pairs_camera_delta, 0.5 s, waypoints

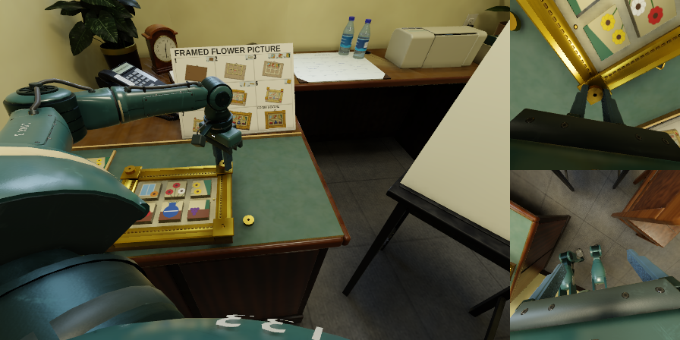R 355 112 213, 0 73 68, 80 41 -44, 110. L -88 -19 692, 0 73 68, -76 -44 47, 25. Base. Head 37 43. Camera 1274, 0 -73 -68

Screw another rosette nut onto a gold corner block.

R: position x=+0 y=+0 z=+0 | L: position x=+1 y=+0 z=+0 rotation rx=+0.0 ry=-10.2 rz=-9.6 grip=+15 | base forward=+0 left=+0 turn_left=+0.0 | head pan=-0.1 tilt=+0.0
